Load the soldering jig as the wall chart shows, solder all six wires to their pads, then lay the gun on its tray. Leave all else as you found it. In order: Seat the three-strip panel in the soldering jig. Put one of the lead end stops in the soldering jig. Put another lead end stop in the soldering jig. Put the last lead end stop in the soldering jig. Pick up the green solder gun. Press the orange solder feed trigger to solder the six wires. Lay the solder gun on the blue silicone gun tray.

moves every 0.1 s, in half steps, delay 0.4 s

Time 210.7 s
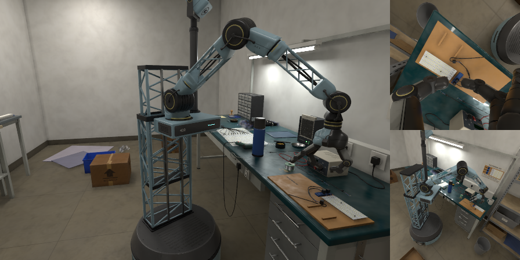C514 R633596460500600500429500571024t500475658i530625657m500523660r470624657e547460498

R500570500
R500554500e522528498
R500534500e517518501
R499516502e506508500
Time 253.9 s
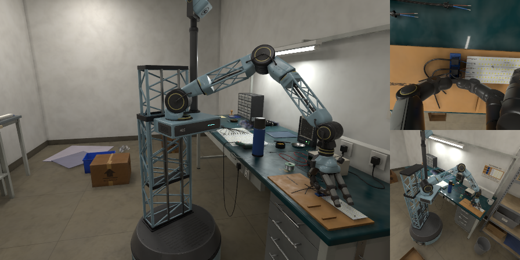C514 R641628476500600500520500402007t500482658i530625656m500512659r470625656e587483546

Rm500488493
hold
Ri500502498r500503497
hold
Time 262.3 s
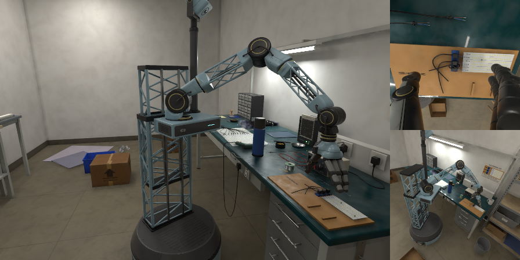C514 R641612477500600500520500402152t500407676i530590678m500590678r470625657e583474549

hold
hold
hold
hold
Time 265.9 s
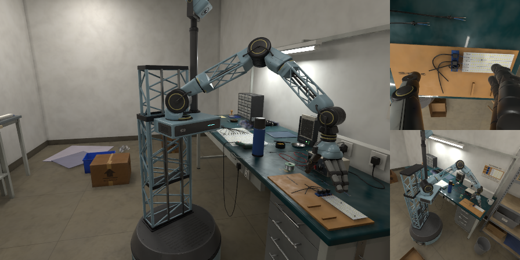C514 R641612477500600500520500402152t500407676i530590678m500590678r470625657e583474549

hold
hold
hold
hold
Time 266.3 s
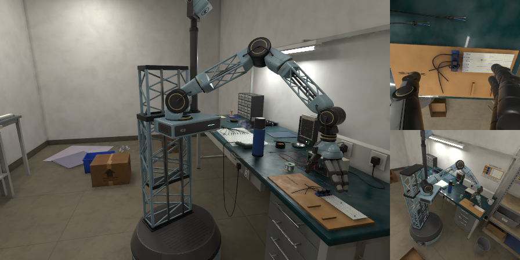C514 R641612477500600500520500402152t500407676i530590678m500590678r470625657e583474549

hold
hold
hold
hold
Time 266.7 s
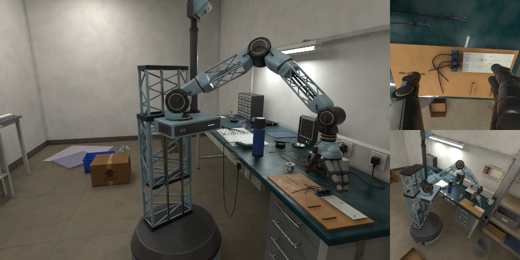C514 R641612477500600500520500402152t500407676i530590678m500590678r470625657e583474549

hold
hold
hold
hold
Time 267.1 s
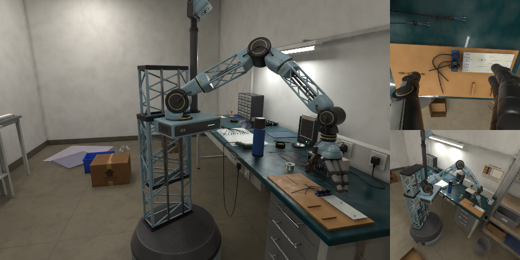C514 R641612477500600500520500402152t500407676i530590678m500590678r470625657e583474549

hold
hold
hold
hold
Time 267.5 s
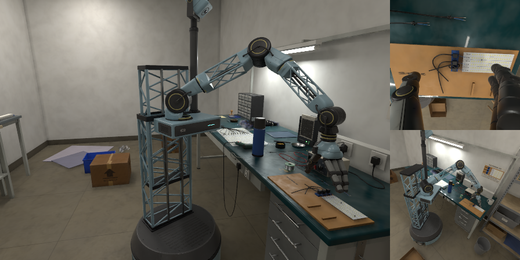C514 R641612477500600500520500402152t500407676i530590678m500590678r470625657e583474549

hold
hold
hold
hold
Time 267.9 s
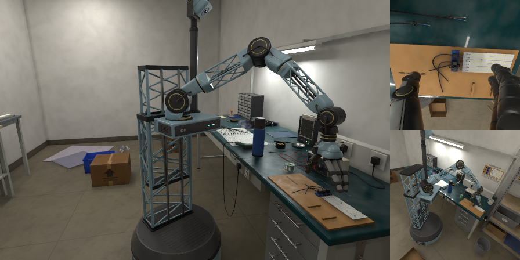C514 R641612477500600500520500402152t500407676i530590678m500590678r470625657e583474549

hold
hold
hold
hold
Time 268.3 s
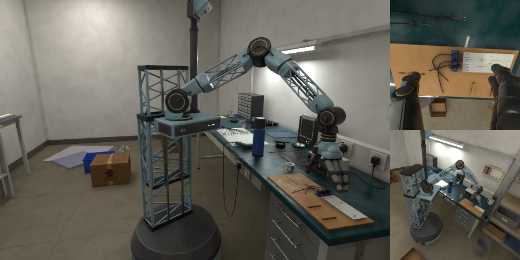C514 R641612477500600500520500402152t500407676i530590678m500590678r470625657e583474549

hold
hold
hold
hold
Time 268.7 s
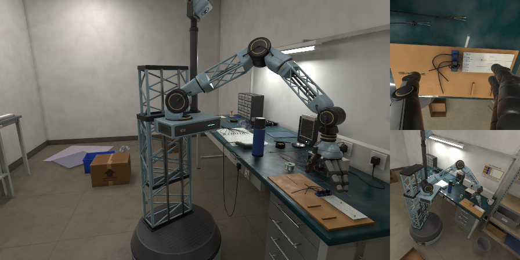C514 R641612477500600500520500402152t500407676i530590678m500590678r470625657e583474549

hold
hold
hold
hold
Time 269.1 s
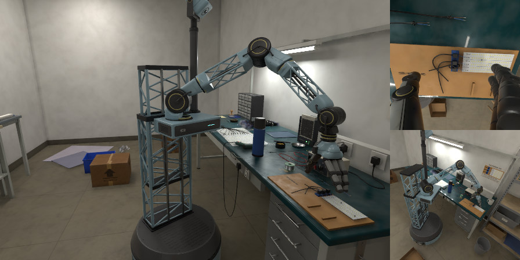C514 R641612477500600500520500402152t500407676i530590678m500590678r470625657e583474549

hold
hold
hold
hold
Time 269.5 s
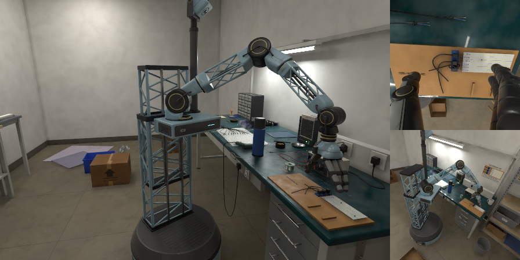C514 R641612477500600500520500402152t500407676i530590678m500590678r470625657e583474549

hold
hold
hold
hold
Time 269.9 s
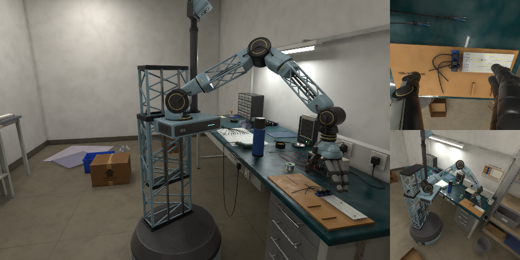C514 R641612477500600500520500402152t500407676i530590678m500590678r470625657e583474549

hold
hold
hold
hold
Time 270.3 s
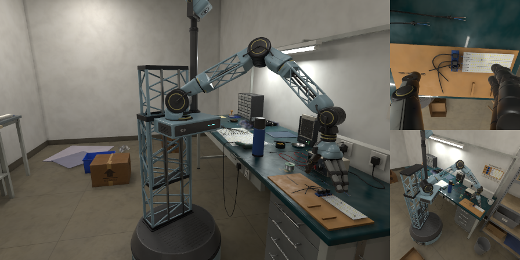C514 R641612477500600500520500402152t500407676i530590678m500590678r470625657e583474549

hold
hold
hold
hold
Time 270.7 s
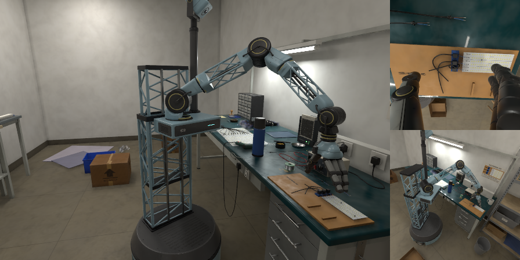C514 R641612477500600500520500402152t500407676i530590678m500590678r470625657e583474549

hold
hold
hold
hold
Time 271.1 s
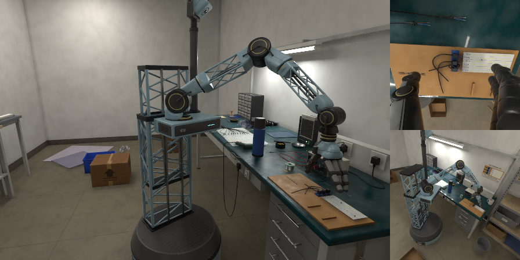C514 R641612477500600500520500402152t500407676i530590678m500590678r470625657e583474549

hold
hold
hold
hold
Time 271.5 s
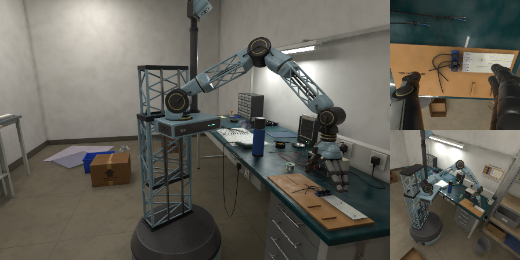C514 R641612477500600500520500402152t500407676i530590678m500590678r470625657e583474549

hold
hold
hold
hold
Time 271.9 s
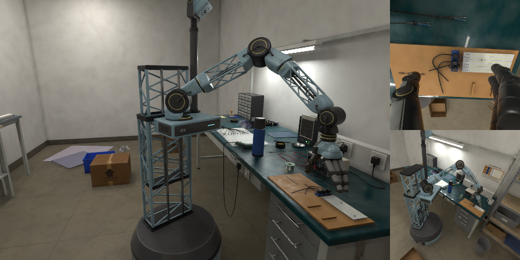C514 R641612477500600500520500402152t500407676i530590678m500590678r470625657e583474549

hold
hold
hold
hold
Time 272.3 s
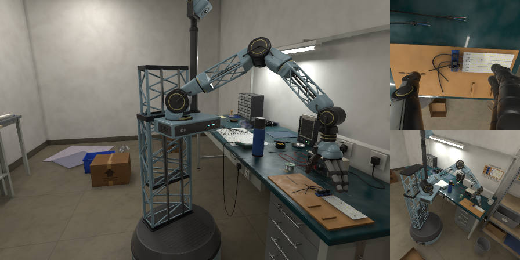C514 R641612477500600500520500402152t500407676i530590678m500590678r470625657e583474549

hold
hold
hold
hold
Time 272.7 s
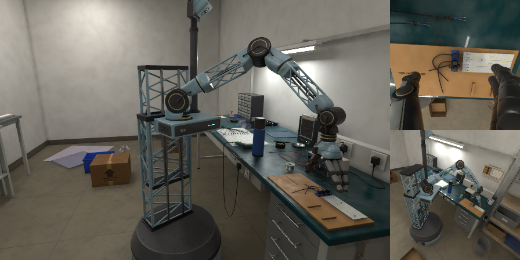C514 R641612477500600500520500402152t500407676i530590678m500590678r470625657e583474549

hold
hold
hold
hold
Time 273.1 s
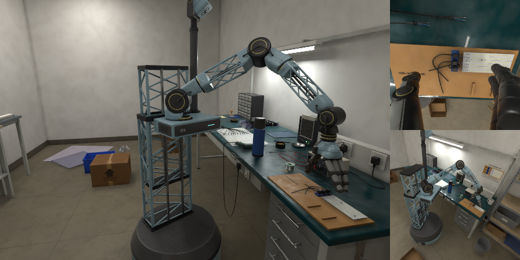C514 R641612477500600500520500402152t500407676i530590678m500590678r470625657e583474549

hold
hold
hold
hold
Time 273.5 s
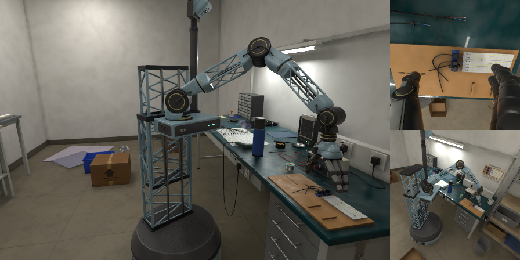C514 R641612477500600500520500402152t500407676i530590678m500590678r470625657e583474549

hold
hold
hold
hold
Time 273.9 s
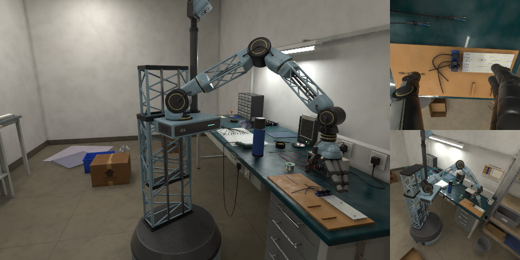C514 R641612477500600500520500402152t500407676i530590678m500590678r470625657e583474549

hold
hold
hold
hold
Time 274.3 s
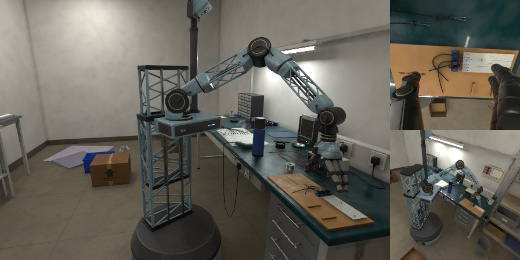C514 R641612477500600500520500402152t500407676i530590678m500590678r470625657e583474549

hold
hold
hold
hold
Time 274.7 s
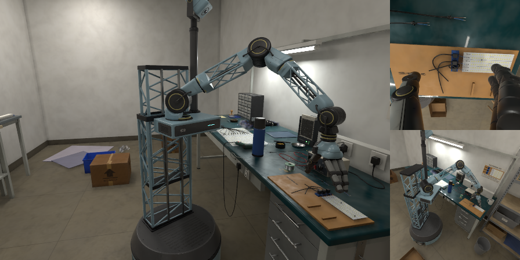C514 R641612477500600500520500402152t500407676i530590678m500590678r470625657e583474549

hold
hold
hold
hold
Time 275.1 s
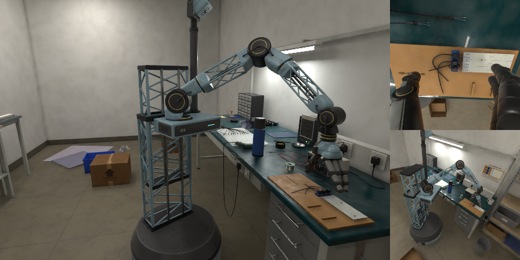C514 R641612477500600500520500402152t500407676i530590678m500590678r470625657e583474549

hold
hold
hold
hold
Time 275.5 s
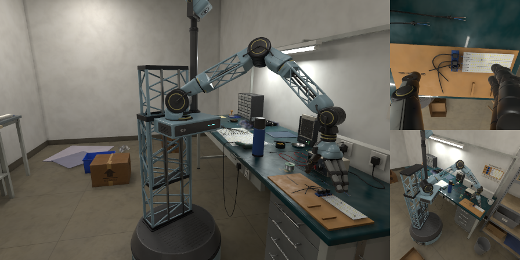C514 R641612477500600500520500402152t500407676i530590678m500590678r470625657e583474549

hold
hold
hold
hold
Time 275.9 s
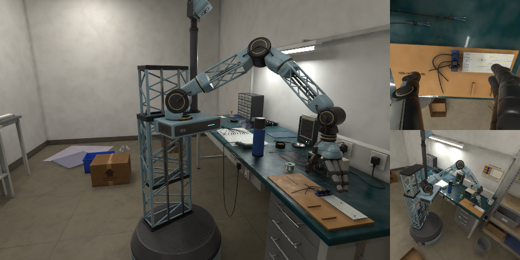C514 R641612477500600500520500402152t500407676i530590678m500590678r470625657e583474549

hold
hold
hold
hold
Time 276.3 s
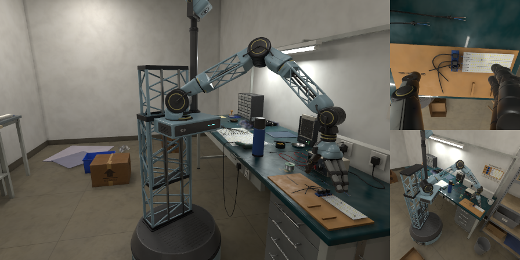C514 R641612477500600500520500402152t500407676i530590678m500590678r470625657e583474549

hold
hold
hold
hold
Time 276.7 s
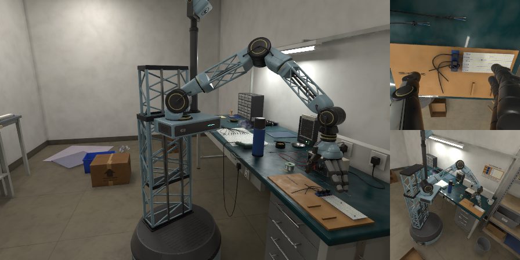C514 R641612477500600500520500402152t500407676i530590678m500590678r470625657e583474549

hold
hold
hold
hold
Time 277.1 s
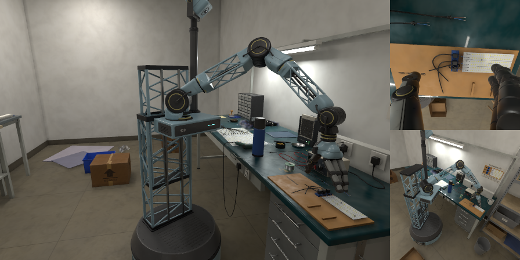C514 R641612477500600500520500402152t500407676i530590678m500590678r470625657e583474549

hold
hold
hold
hold
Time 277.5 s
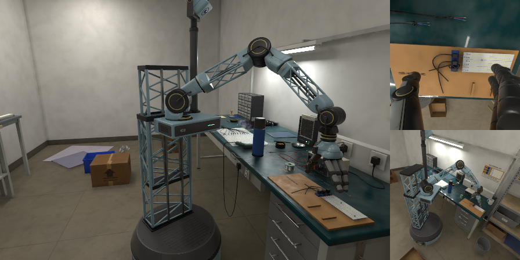C514 R641612477500600500520500402152t500407676i530590678m500590678r470625657e583474549

hold
hold
hold
hold
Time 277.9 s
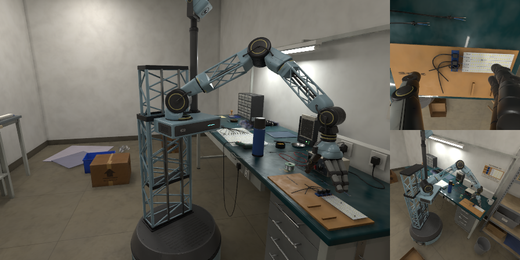C514 R641612477500600500520500402152t500407676i530590678m500590678r470625657e583474549

hold
hold
hold
hold
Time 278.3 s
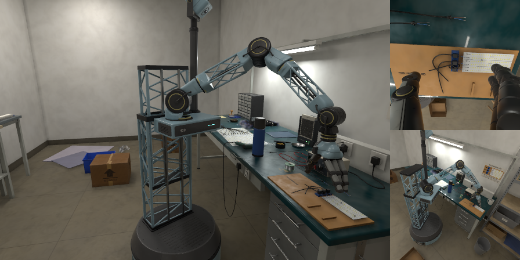C514 R641612477500600500520500402152t500407676i530590678m500590678r470625657e583474549

hold
hold
hold
hold
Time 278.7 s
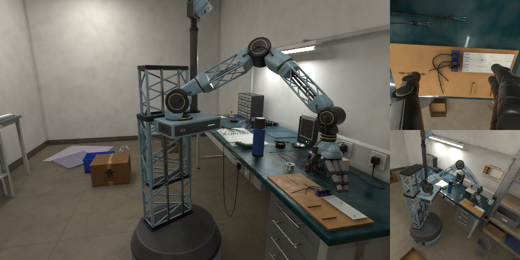C514 R641612477500600500520500402152t500407676i530590678m500590678r470625657e583474549

hold
hold
hold
hold
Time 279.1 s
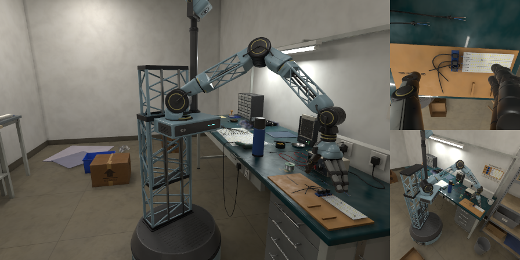C514 R641612477500600500520500402152t500407676i530590678m500590678r470625657e583474549

hold
hold
hold
R494490514t500502500i500498500m500498500
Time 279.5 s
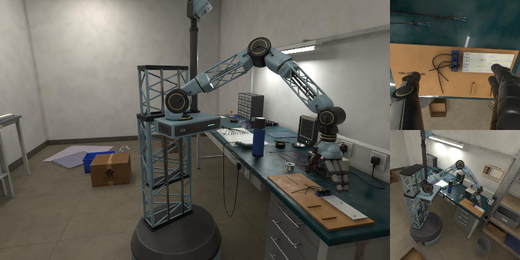C514 R641612477500600500520500402152t500407676i530590678m500590678r470625657e583474549

R488480529t500506500i500494500m500494500
R479464550500496500500t500509500i500491500m500491500
R472454569500492500500t500510500i500490500m500490500
R466440589500486500500t500510500i500490500m500490500
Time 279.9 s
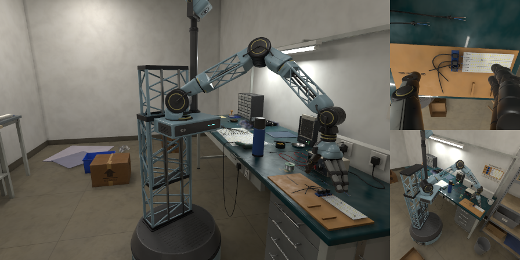C514 R640612477500600500520500402152t500408676i530590678m500590678r470625657e583473550

R461430603501482502500t500509500i500490500m500490500e446422570
R459428610501480504500t500507500i500490500m500490500e438424572
R462428611501478504500t500506500i500489500m500489500e432426568
R462430611503474503500t500506500i500489500m500489500e426430561
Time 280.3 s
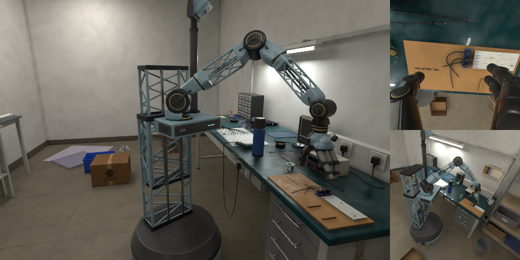C514 R635602492501600500526500403135t500419676i530577678m500577678r470625657e575460560

R462430613503472503500t500507499i500489500m500489500e421434557
R461432616501472504500t500508499i500489500m500489500e418438553
R462434618501470504500t500508499i500489500m500488500e415442546
R462436618501468504500t500509500i500489500m500488500e413448538
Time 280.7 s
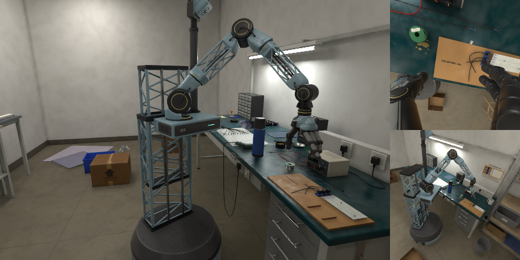C514 R627587515500600500541500409114t500427677i530564678m500564678r470625657e560444574

R463438617501468504500t500509500i500489500m500489500e413454532
R463440621501466504500t500510500i500495500m500495500e416456525
R463442623501466504500t500510500i500496500m500496500e418462518
R463446623501466504500t500510500e422468512
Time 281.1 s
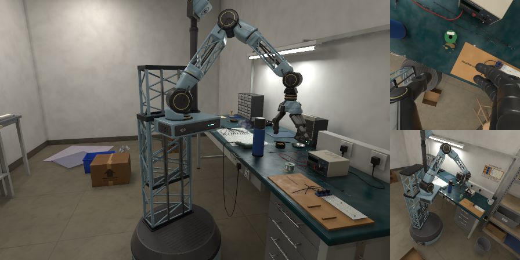C514 R619573540499600500560501420091t500436676i530551678m500550678r470625657e541431584

R463448623501466504500t500510500i500498500e428472504
R462452626501466504500t500505499i500494499m500495499r500499501e436474489
R462458626501466504500t500501500i500499500m500500499r500499500
R463464623501466504500t500502500m500501500e460486491
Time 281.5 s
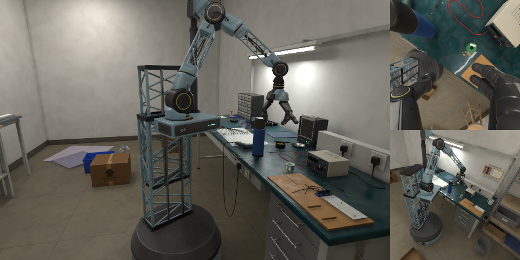C514 R611561566498600500578501437074t500447676i530545678m500544678r470625657e523422588

R465470623501468504500t500502500r500501499e471490494
R466480618501468504500i500501500r500503497e482494495
R464488619501470502500r500503497e493498498
R465500621501470502500t500501500r500505496e506502500
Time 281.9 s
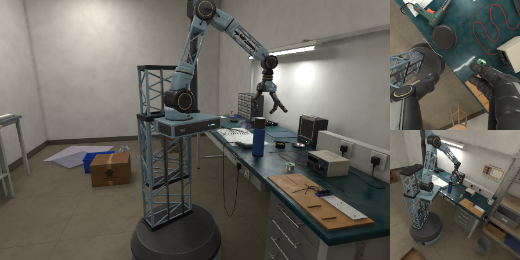C514 R603552592497600499591503459067t500452676i530543678m500542678r470621660e510417586

R465512621501472504500e521506502
R468528618501472504500r500505496e537512506
R471546613502472501500e550518514
R471566607502474501500e557524531
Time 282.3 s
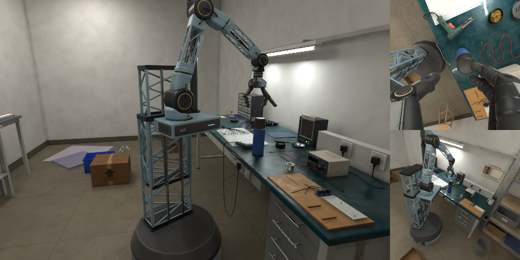C514 R596549618496600497598503481067t500453676i530543678m500544678r470620661e508417586

R474588595502474501500
R478606581501476502500
R485620561500478500500
R488628545502480499500
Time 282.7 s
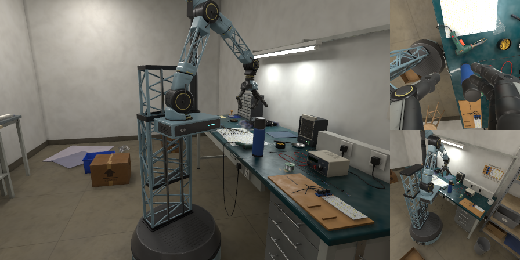C514 R590558642495600496600505501067t500454676i530543678m500544678r470624657e518420590

R494628529502482499500
R497616518502486499500
R500594508502492499500
R501572502
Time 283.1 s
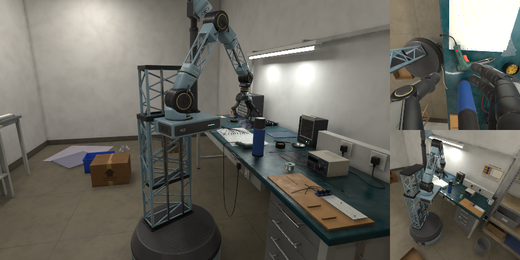C514 R586583657495600494598506518066t500454676i530543678m500544678r470625657e533431603

R499554498
R499544498
R501536498
R501528498
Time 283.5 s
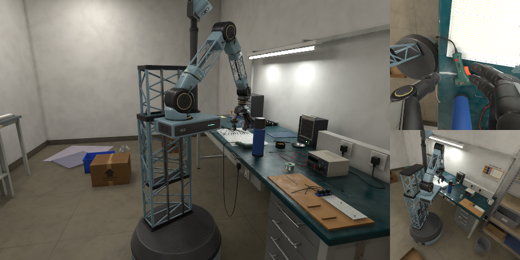C514 R586603660494600494597507525066t500454676i530543678m500544678r470625657e545441612

hold
R499504498
hold
R500500500
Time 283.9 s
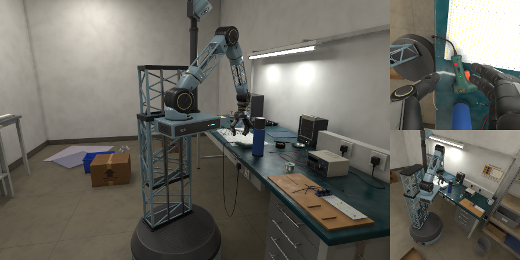C514 R586611659495600495597507525066t500454676i530543678m500544678r470625657e548445615

hold
hold
hold
hold
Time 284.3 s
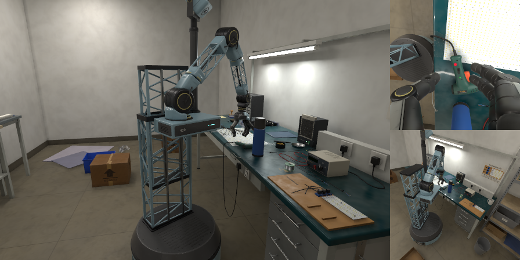C514 R586612659495600495597506525066t500454676i530543678m500544678r470625657e548446616

hold
hold
hold
hold
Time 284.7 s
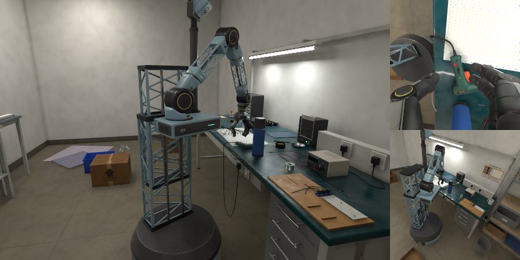C514 R586612659495600495597506525066t500454676i530543678m500544678r470625657e548446616

hold
hold
hold
hold
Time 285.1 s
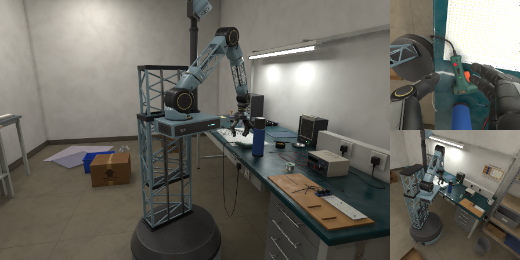C514 R586612659495600495597506525066t500454676i530543678m500544678r470625657e548446616

hold
hold
hold
hold
